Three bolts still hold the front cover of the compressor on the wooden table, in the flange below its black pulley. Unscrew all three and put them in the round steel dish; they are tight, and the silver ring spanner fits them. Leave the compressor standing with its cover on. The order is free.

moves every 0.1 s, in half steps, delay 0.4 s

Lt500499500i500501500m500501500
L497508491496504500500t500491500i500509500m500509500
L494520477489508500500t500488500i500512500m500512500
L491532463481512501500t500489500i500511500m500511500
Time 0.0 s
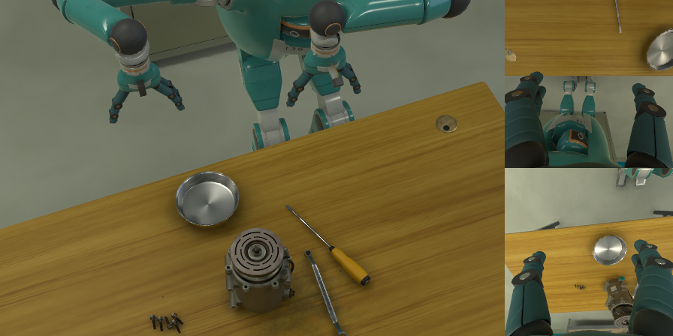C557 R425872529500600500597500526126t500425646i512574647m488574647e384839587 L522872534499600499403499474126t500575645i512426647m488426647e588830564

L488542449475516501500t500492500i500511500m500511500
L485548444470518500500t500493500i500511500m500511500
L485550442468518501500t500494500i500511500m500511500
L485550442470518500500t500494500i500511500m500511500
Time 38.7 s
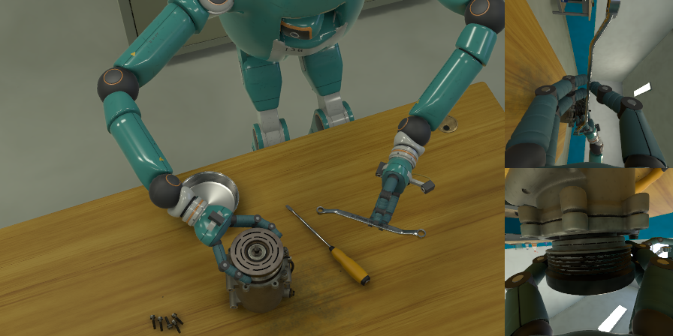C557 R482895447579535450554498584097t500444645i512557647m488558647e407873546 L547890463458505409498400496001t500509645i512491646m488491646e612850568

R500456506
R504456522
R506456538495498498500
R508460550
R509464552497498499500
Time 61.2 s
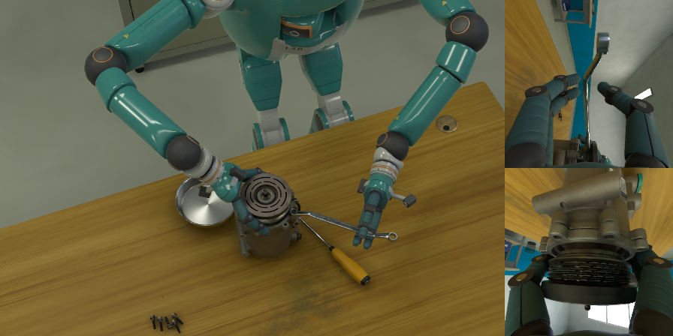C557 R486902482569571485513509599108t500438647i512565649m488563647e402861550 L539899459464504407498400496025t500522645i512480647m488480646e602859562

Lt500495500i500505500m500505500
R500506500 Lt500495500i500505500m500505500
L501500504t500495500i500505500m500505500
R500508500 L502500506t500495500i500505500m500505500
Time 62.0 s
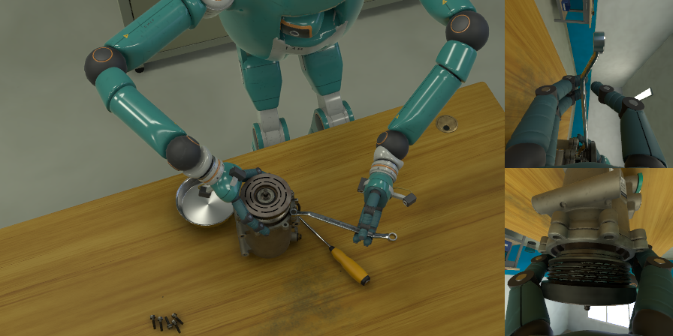C557 R486902482569571484513509599108t500438647i512564648m488563647e402861551 L539898459464504407498400496003t500511646i512491647m488491647e602858563

Lt500475482i500521487m500520488
L502498506500498500500t500482489i500515492m500514492
L504498511500494500500t500489494i500510496m500510496
L506498517500490500500t500482488i500516491m500516491
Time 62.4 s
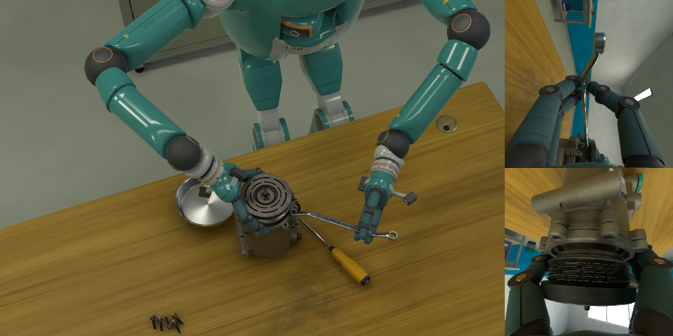C557 R486902482569571484513509599108t500438647i512564648m488562647e402861551 L539898460464504407498400496000t500505644i512495646m488495646e603858563

L508500521500488500500t500479486i500519490m500518490
L510502526502486499500
L509504531502486499500
L509506531500488500500t500478485
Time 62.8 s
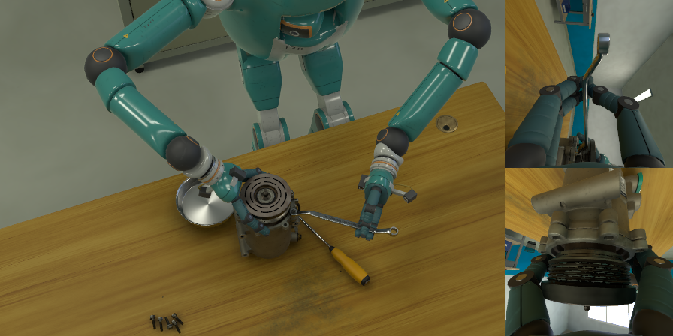C557 R486902482569571485513509599108t500438647i512564648m488562647e402861550 L540897461466504406498400496000t500501642i512498644m488498644e603857563

L508506533500488500500e501488502
R499510498 L506506534502488499500i500518489
Rt500534499i500488501m500455499 L504508533502488499500
Lm500518490
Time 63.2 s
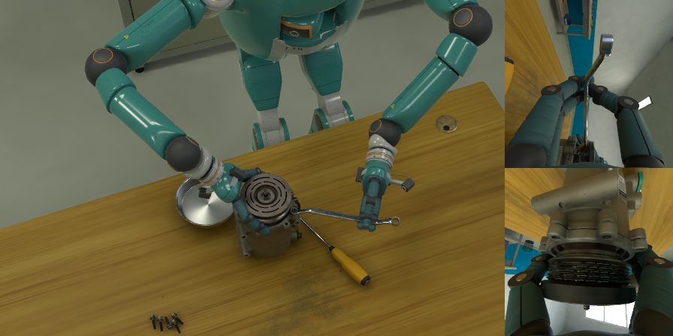C557 R486901482569571486510510599108t500438647i512564648m488562647e403861550 L542896465476504403499400496000t500501642i512500644m488499644e604854563

L499508515
hold
Rt500532499i500486502m500453499 L499508509
L499508509501498502500
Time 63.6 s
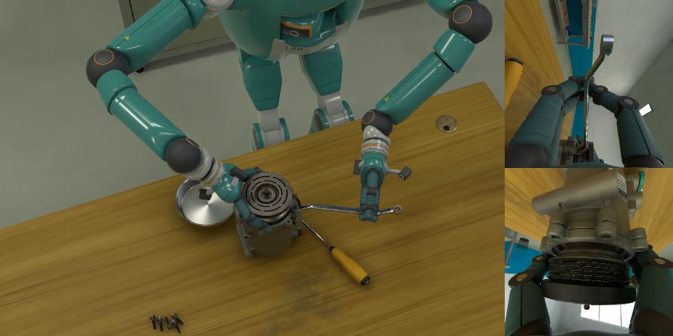C557 R487901482570571488506510599108t500439647i512564648m488563647e403862550 L543896471485504401499400496000t500502642i512500644m488499644e603852563

L501506519501494502500
L500504530502490499500
Rm500455499 L499504537502486499500
L497504537502482499500
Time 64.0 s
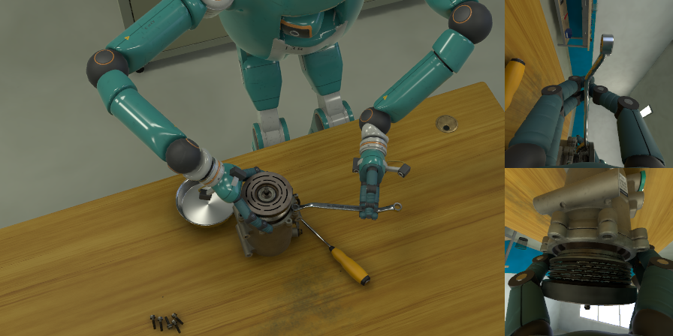C557 R487901482570571489505511599108t500440647i512565647m488564647e403862550 L543896471486504401499400496000t500502642i512500644m488499644e603852563

L495504538502482499500
Rm500453500 L494504536500482500500
L493504526500488500500
Rm500452499
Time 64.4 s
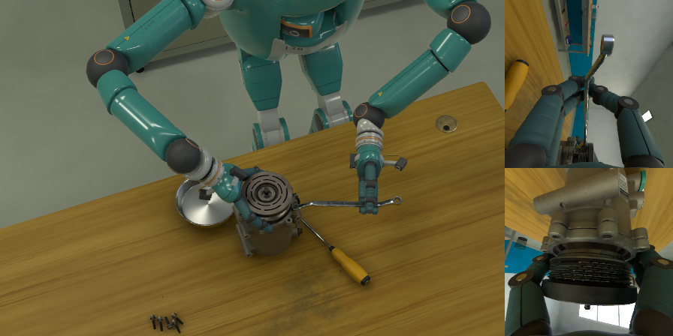C557 R487901483570571489504511599108t500440647i512565647m488564646e403862550 L544896475494504400499400496000t500502642i512500644m488499644e602851563

L496504506
hold
hold
L497502503501498502500
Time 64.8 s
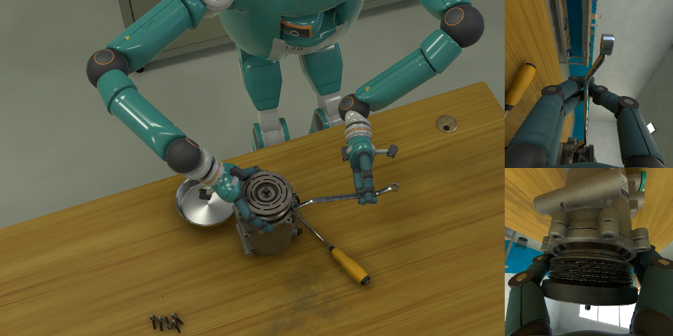C557 R487901483570571489505511599108t500440647i512566647m488565646e403862550 L544896481506504400499400496000t500501642i512500644m488499644e598852562

R497510493504512500500 L495502515501488502500
L491502527501478502500
R497510493504510500500 L488504532501472502500
R497510493504510500500 L487504535500470500500
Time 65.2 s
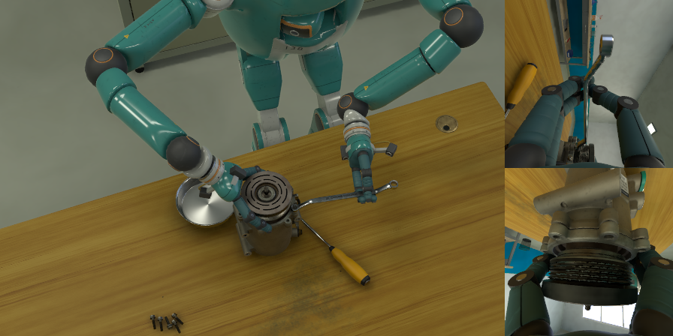C557 R487901483569571486509511599108t500441647i512566647m488565646e402861550 L543896482506504400499400496000t500501642i512500644m488499644e598852562

R497510493504510500500 L485502533500470500500e442514487
R498510494504510500500 L484502532500470500500
L481500530500468500500
R496510495504508500500 L481504530500468500500e436518494
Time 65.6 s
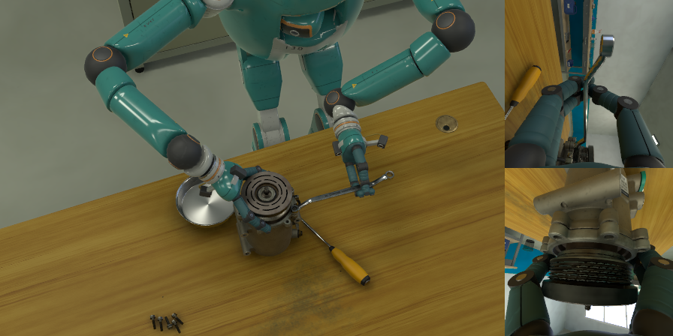C557 R487901482569571484512511599108t500440647i512566647m488564646e402861551 L542896487520505402501400496000t500501642i512500644m488499644e592854560

R496510495504508500500 L479504529500470500500e418484498
R496510495504508500500 L478502527500470500500e394446507
L476498526500468500500e385442517
R496510495504506500500 L476500526500468500500e396460524
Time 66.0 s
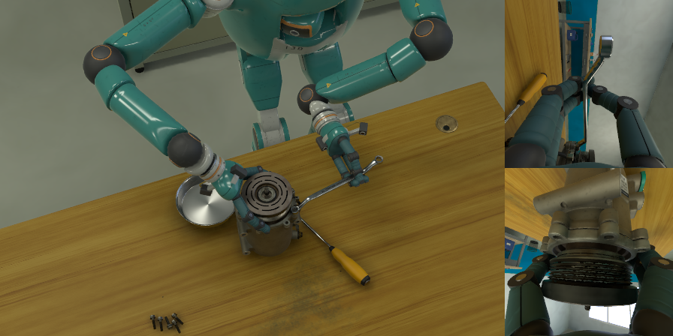C557 R487902482569571482515510598108t500440647i512565647m488564646e401860551 L540896494542505410502400496000t500501642i512500644m488499644e580858557

L475502524501470502500t500479486e405478527
R496510495504506500500 L474502522501470502500e419492528
L478502517503476501500e438500523
L486502509502486499500e465502515
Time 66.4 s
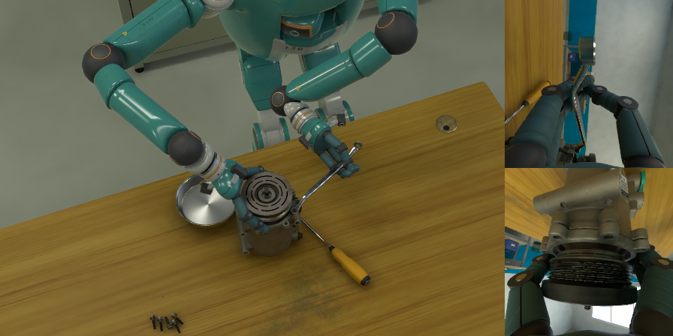C557 R487902482568570480518510598108t500440647i512565647m488564646e401860552 L535896501562504421503400497000t500500642i512500644m488499644e559851559

L493502503500494500500t500484490i500514492m500514492
Lt500490493i500509495m500509495
R497510497 Lt500496497i500504498m500504498
Lt500501500i500499500m500499500
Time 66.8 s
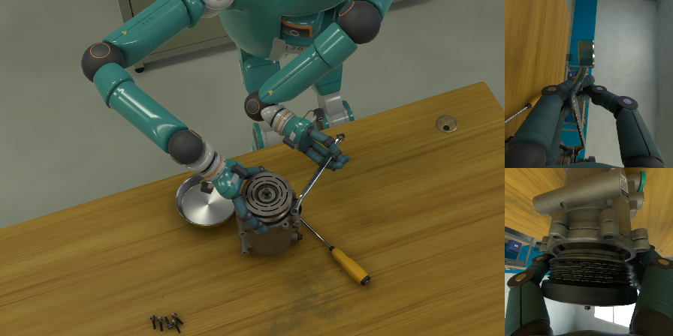C557 R487902482568570478520510597108t500440647i512565647m488564646e401860552 L530896507577505436504400498000t500500642i512500644m488499644e541848564

Rt500531499m500454499 Lt500505502i500497502m500496502
hold
Li500498501
R497508497503502501500 L499502496
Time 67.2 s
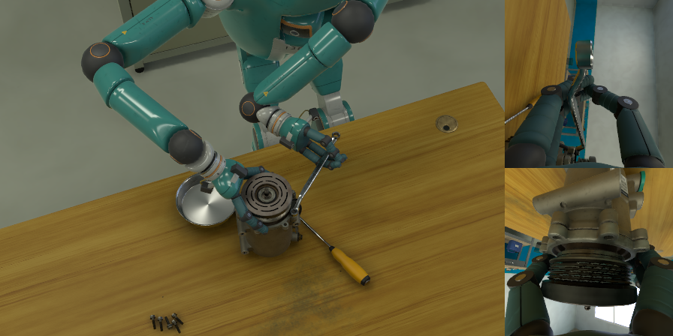C557 R487902482568570478521510597108t500440647i512565647m488564646e400859552 L529896507578504438504400498000t500501642i512499644m488499645e539849565

hold
Lt500502500m500499500
hold
hold
L502506499t500503501i500497501m500498500
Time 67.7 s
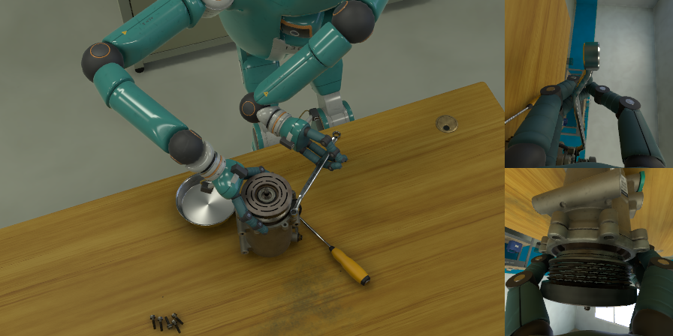C557 R487902482568570478521510597108t500439646i512565647m488563646e400859552 L529897507578505438504400498000t500504643i512497646m488496646e539849565

L502508499t500508502i500492501m500493501e495496504
L499510498t500514502i500486501m500487501e486496507
L496508500t500514501i500486500m500487500e488498507
L489508504502496499500t500509500i500490500m500491500e481510507
L480504510502492499500t500504500
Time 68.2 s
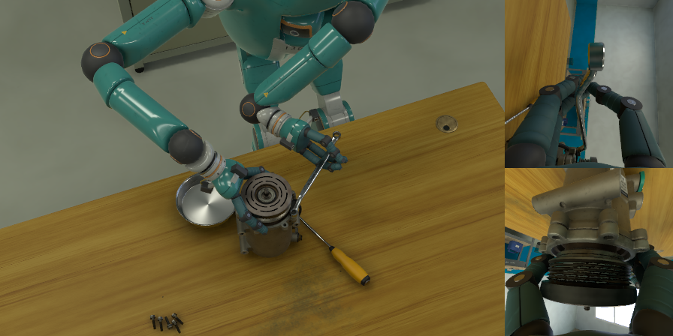C557 R487902482568570478521510597108t500439646i512564647m488563647e400859552 L530897507578505438504400498000t500507643i512495646m488494646e539849565

L474502512500490500500t500501500i500498500
L473504512500490500500
L474502510502490499500t500499501e466518519
L478502508502492499500i500501500e465510521
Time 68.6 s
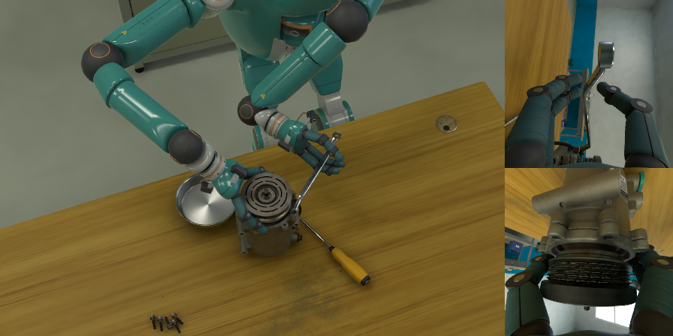C557 R487902482568570478521510597108t500439646i512564647m488563647e400859552 L528899508580504439504400498023t500521645i512481647m488482647e536850567

L485500506500496500500
hold
hold
hold
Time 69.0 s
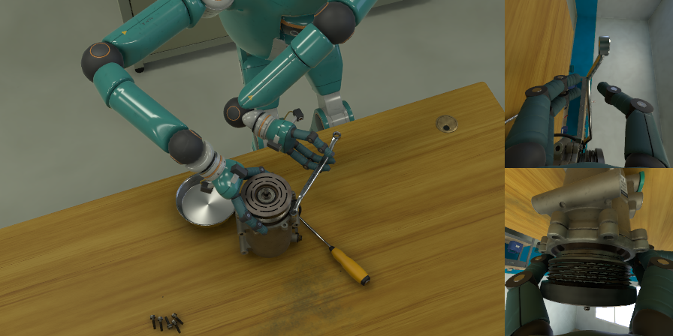C557 R487902482568570478521510597108t500439646i512564647m488563647e400859552 L522899511584505446504400497024t500521645i512480647m488481647e529854570

Lt500494500i500505500m500505500
L498500501
Lt500494500i500505500m500505500
Lt500494500i500505500m500506500
L499500498t500494500i500505500m500505500
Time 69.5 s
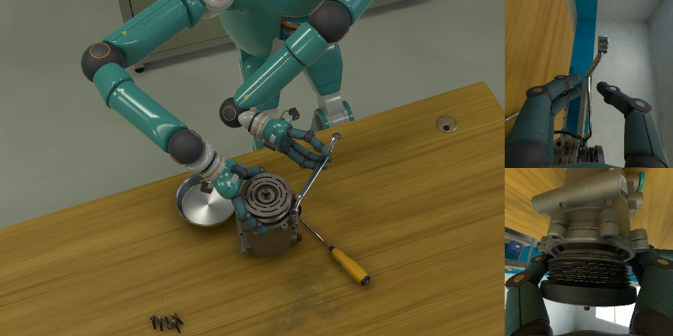C557 R487902482568570478521510597108t500438646i512564647m488563647e400860552 L521899511585505447504400497022t500520646i512481647m488481647e527855571

L499498498t500494500i500505500m500506500
L499496498t500494500i500501500m500506500
L501494497t500499499i500502499m500501499
L500494500t500493496i500507497m500506497
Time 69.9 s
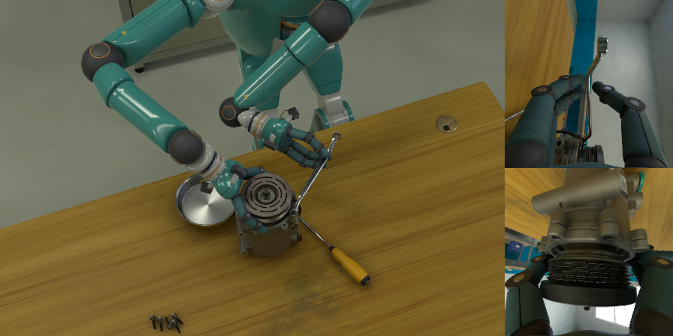C557 R487902482568570478521510597108t500438646i512564647m488563647e400860552 L521899511585505447504400497008t500513646i512487647m488487647e527855572

L500494500t500487493i500512495m500511495
Lt500483491i500515494m500514494
Li500514494m500514494
hold
